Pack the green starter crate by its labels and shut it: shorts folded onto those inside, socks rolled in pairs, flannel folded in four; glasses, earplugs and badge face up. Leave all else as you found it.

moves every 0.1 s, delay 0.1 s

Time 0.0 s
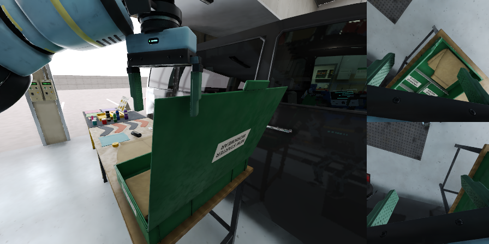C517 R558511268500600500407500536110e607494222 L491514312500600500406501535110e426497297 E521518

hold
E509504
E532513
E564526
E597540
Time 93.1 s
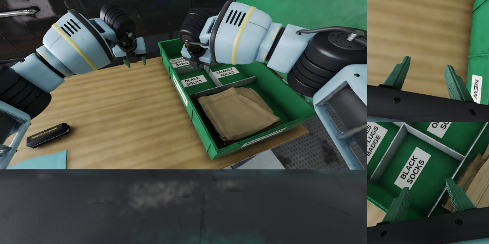C558 R520590377521587544590500457061e569537305 L447590384488589544597501525060e408552300 E500558

B498534509
B498534510
B497536510
B497537510
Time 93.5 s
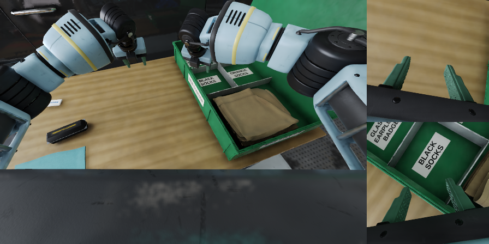C558 R520590377521587544590500457061e569537305 L447590384488589544597500525060e408552300 E500558

B497537510
B498538511
B498538511
B497539511
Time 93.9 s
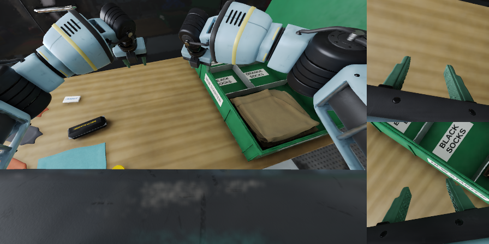C558 R520590377521587544590500457061e569537305 L447590384488589544597500525060e408552300 E500558

B497540511
B497540511
B497540511
B497540512
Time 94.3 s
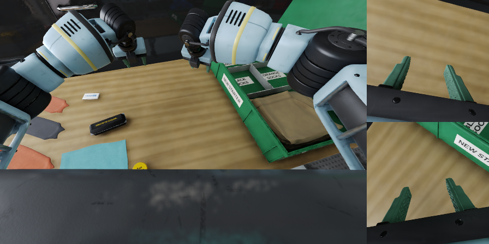C558 R520590377521587544590500457061e569537305 L447590384488589544597500525060e408552300 E500558

B497540512
B497540511
B497540511
B498540511
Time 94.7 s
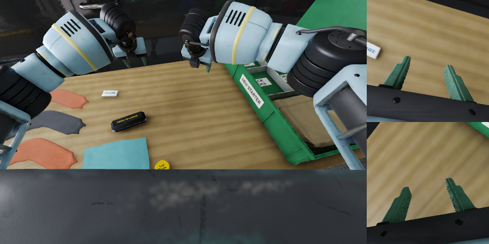C558 R520590377521587544590500457061e569537305 L447590384488589544597500525060e408552300 E500558

B498539511
B497539511
B497538511
B497537510
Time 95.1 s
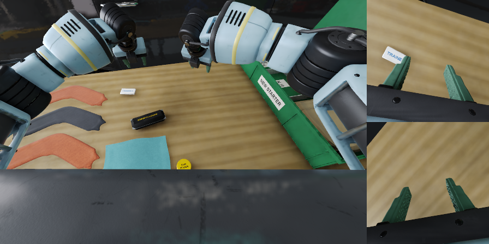C558 R520590377521588544590500457061e569537305 L447590384488589544597500525060e408552299 E500558

B497536510
B498535510
B498534510
B498533509
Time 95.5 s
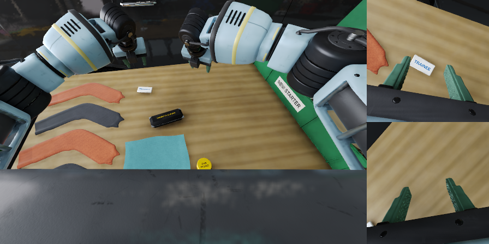C558 R520590377521587544590500457061e569537305 L447590384488589544597500525060e408552300 E500558

B498532509
B498532509
B498530509
B498528508
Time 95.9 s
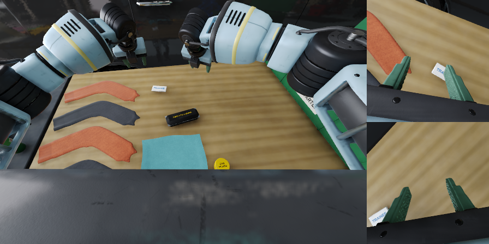C558 R520590377521587544590500457061e569537305 L447590384488589544597500525060e408552300 E500558

B498526507
B498525507
B498523507
B499522506
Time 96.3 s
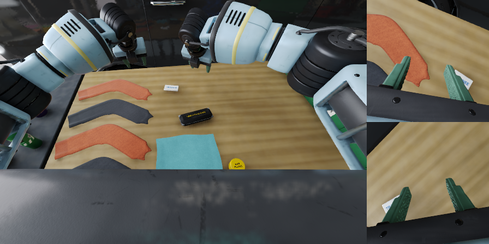C558 R520590377521587544590500457061e569537305 L447590384488589544597500525060e408552300 E500558

B499521505
B499518505
B499516505
B499514504
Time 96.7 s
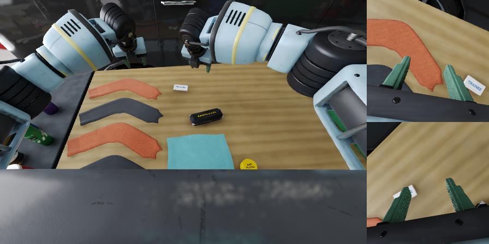C558 R520590377521587544590500457061e569537305 L448590384489589544597500525060e409552300 E500558

B499513504
B499511503
B499509502
B500507502
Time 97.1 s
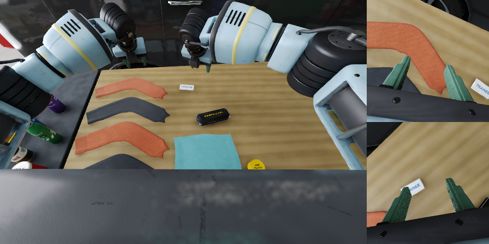C558 R520590377521587544590500457061e569537305 L448590384488589544597500525060e408552300 E500558

B500504502
B500502501
hold
B500501500
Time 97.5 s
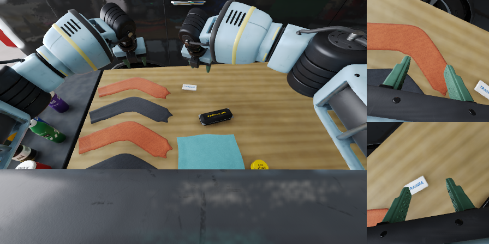C558 R520590377521587544590500457061e569537305 L448590384488589544597500525060e408552300 E500558

B500502500
B500503501
B500503501
B500504501
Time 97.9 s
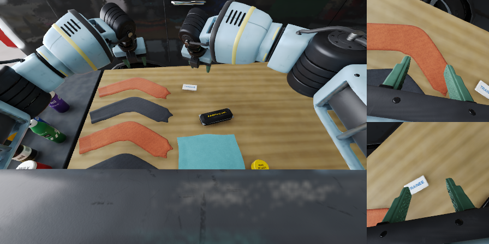C558 R520590377521587544590500457061e569537305 L447590384488589544597500525060e408552300 E500558

B499505501
B499506502
B500507502
B500508502
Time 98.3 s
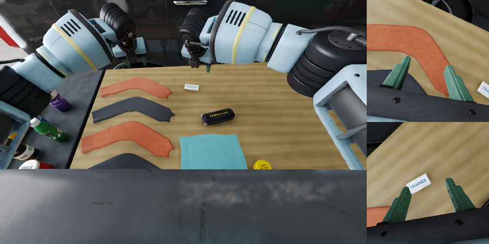C558 R520590377521587544590500457061e569537305 L447590384488589544597500525060e408552300 E500558

B499508502
B499508502
B500509503
B500510503
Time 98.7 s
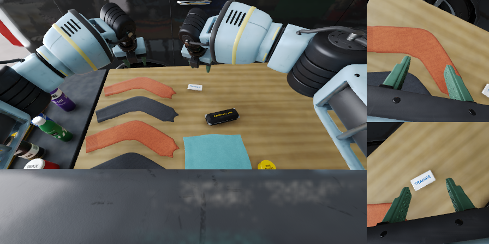C558 R520590377521587544590500457061e569537305 L447590384488589544597500525060e408552300 E500558

B499510503
B499510503
B499511503
B499511503
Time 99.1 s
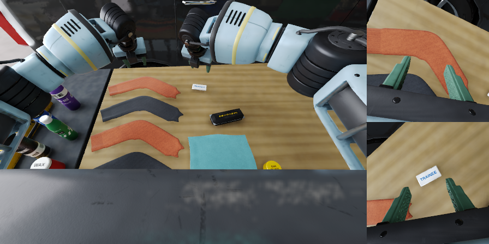C558 R520590377521587544590500457061e569537305 L447590384488589544597500525060e408552300 E500558

B500510503
B500510503
B499511503
B499511503
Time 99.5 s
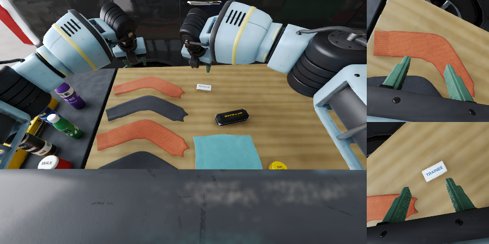C558 R520590377521587544590500457061e569537305 L447590384488589544597500525060e408552300 E500558

B499510503
B499509502
B500509502
B500509502
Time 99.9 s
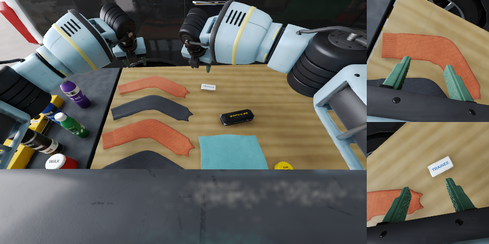C558 R520590377521587544590500457061e569537305 L448590384488589544597500525060e408552300 E500558

B500508503
B499507503
B499507502
B500506501
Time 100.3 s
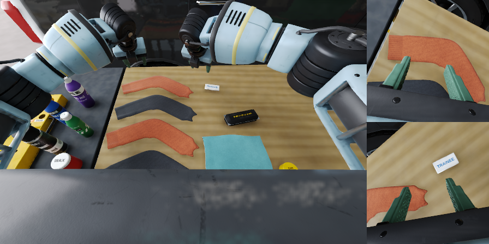C558 R520590377521587544590500457061e569537305 L448590384488589544597500525060e408552300 E500558

B500505501
B500505501
B500504501
B500503501
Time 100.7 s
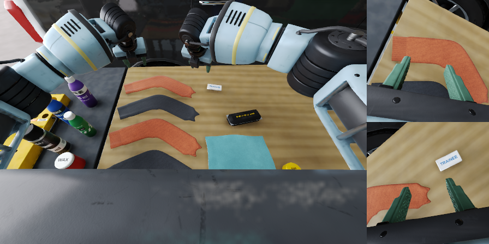C558 R520590377521587544590500457061e569537305 L447590384488589544597500525060e408552300 E500558

hold
hold
hold
hold
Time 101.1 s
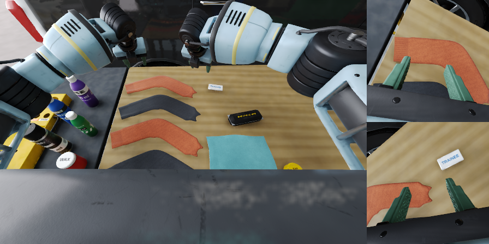C558 R520590377521587544590500457061e569537305 L448590384488589544597500525060e408552300 E500558

hold
hold
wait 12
R495513502500501500497 L494513502500499500500
R489525503 L488525504500498500497
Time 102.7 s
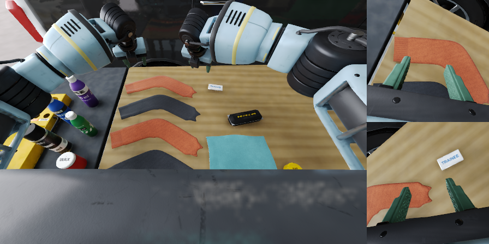C558 R520590378521587544590500457059e569537305 L447591385488589544597500525060e408552300 E500558

R486531504499502500500 L485531506500498500500
R487529504500502500496 L485529506501498500500
R488529503500501500500 L486529505501497500500
R488529504500501500500 L487529505501497500496
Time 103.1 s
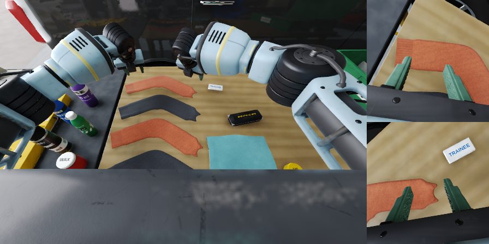C558 R514604379522588542589500454054e561544305 L441604387487589544596500528057e407557298 E500558

R487530504500502500500 L487530505501498500500
R487530503500502500496 L486530505501498500500
R487529503500502500500 L485529505501498500500
R488527503 L487527505500498500500
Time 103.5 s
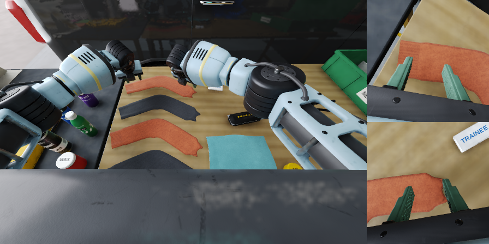C558 R509617381523588541588500452050e550552303 L435617389485588544595500532053e408562297 E500558

R493520502 L492520503
R498511501 L498511501501500500497
R500506500500500501500 L501507500501500500497
R500506500 L501506500
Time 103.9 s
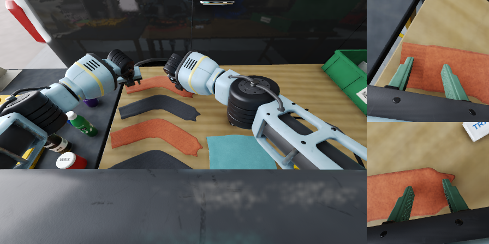C558 R506624382523588541587500451050e540558300 L432624390484588544594500533050e409566296 E500558

R500506500 L500506500
R500506500 L500506500
R500504500 L500503500
hold
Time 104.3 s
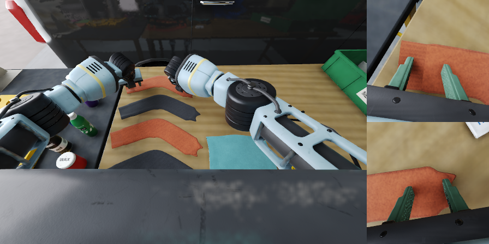C558 R506626382523588541587500451050e539559299 L432627390484588544594500533050e410567296 E500558

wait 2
L500501500
R500502500500500499500
R500502500502500498500 L500502500
R500502500504500497490 L500503500500500500490
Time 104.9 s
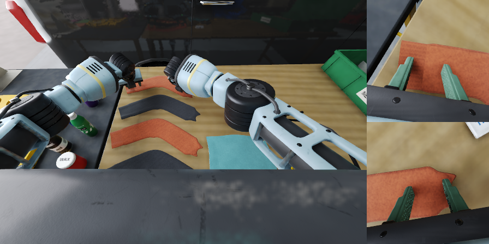C558 R506626382523588542587500451050e538559299 L432627390484588545594500533050e410567296 E500558

R499502500504500497500 L502503501
R498502501503500498490 L505503502499500500490
R498502501503500498490 L506503502499500500490
R498502501503500498490 L506502502500500500490
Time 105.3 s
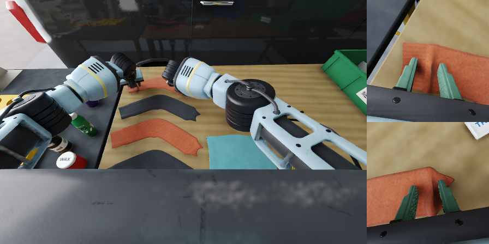C558 R506626382526584547587500451030e539560299 L433627391484588544594500533030e411567297 E500558

R498502501502500499490 L506502502500500500490
R498502501502500499490 L506502503500500500490
R498502501502500498490 L506502503500500500490
R498502501502500498493 L506502502499500499492
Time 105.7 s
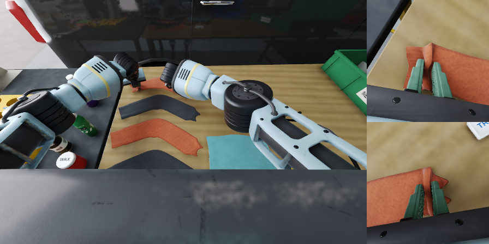C558 R504626383528582551587501451010e538560299 L435627392484588545594500533010e413567298 E500558

R498502501503500498495 L506503502499500499495
R498502501 L506503502500500500500
R499502501501500499500
L501503501
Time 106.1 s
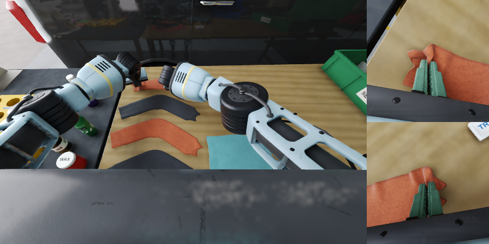C558 R504626383530579554587500451003e536561298 L438627392484588545594500533004e416567299 E500558

hold
L501503501500500500490
hold
R500501500 L500501500
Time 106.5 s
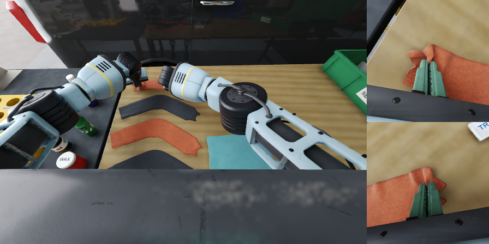C558 R504626383530579554587500451003e535561298 L438627392484588545594500534004e416567299 E500558

R500492497 L500491497
R500481494 L500480495
R501473493 L500473493
R500473492 L500474492
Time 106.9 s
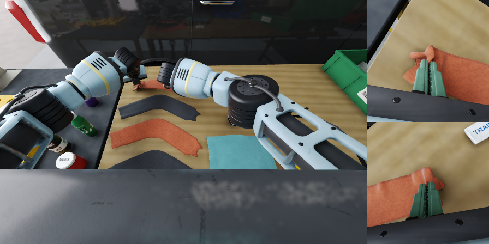C558 R504621381530579554587500451003e540557300 L438621390484588545594500533004e413566298 E500558

R500474493 L499474493
R500477494 L499476493
R501486496 L500486495
hold
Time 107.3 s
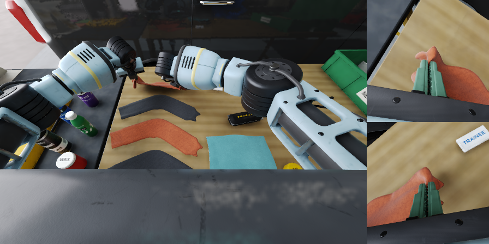C558 R504610378530579554587500451003e547550303 L438611387484588545594500533004e407561297 E500558

R500500500
hold
hold
hold
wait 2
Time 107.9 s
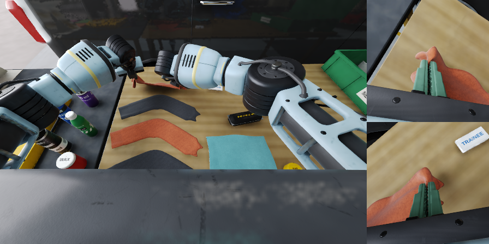C558 R504610378530579554587500451003e547549303 L438610387484588545594500533004e407561297 E500558

hold
R498490495 L500490495
R497479490 L500479491
R497474488 L499473489
R497477488 L499476488
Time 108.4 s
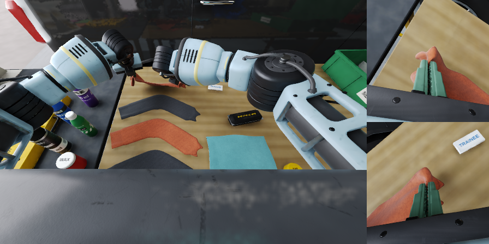C558 R503604375530579554587500451003e549546304 L438604385484588545594500533004e405559297 E500558

R497477489 L499476489
R497477488 L499478487499500500500
R498487476498501501500 L500488475498500500500
R500498464497501502500 L501498463498500499500
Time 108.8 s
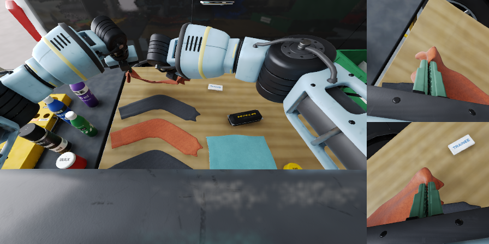C558 R502594369530579554587500451003e552540305 L438594378484588544594500533004e400556295 E500558

R502503459496500502500e519496502 L501503457497500499500
R502503459496500502500e517496501 L500503456497500499500
R501504459496500502500e514499501 L500504456497500499500
R501504458495500502500e513501500 L501505456496500499500e481500485
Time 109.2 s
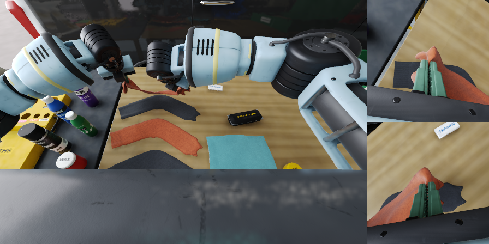C558 R502595352527582549587501451003e560538305 L438595360486590542594500533004e390557289 E500558

R501504458495501502500 L501505456496500499500
R501503462496501502500 L501502460497499499500
R501504476497500501500 L501503474
R500502492
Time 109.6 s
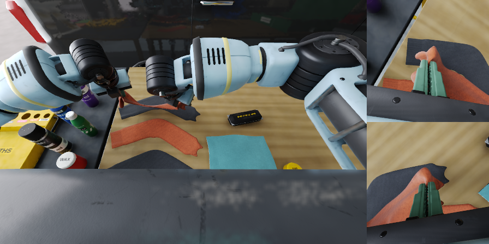C558 R503596335525586545587500451003e565539306 L439597342487592538594500533004e382558282 E500558

hold
L500501501
R500500500
hold
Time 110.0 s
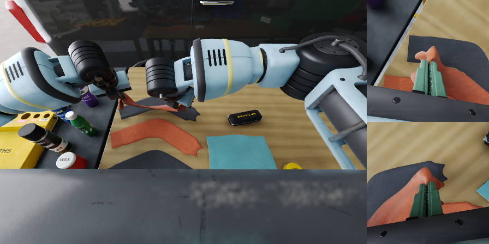C558 R503596334525586544587500451003e565539305 L439597341487592537594500534004e382558281 E500558

hold
hold
hold
hold
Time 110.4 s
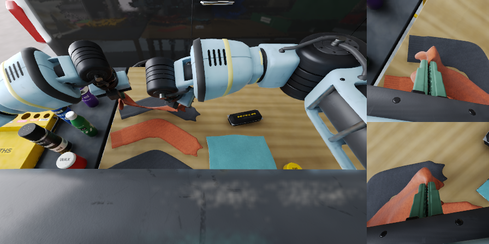C558 R503596334525586544587500451003e565539306 L439597341487592537594500534004e382558281 E500558

hold
hold
hold
hold
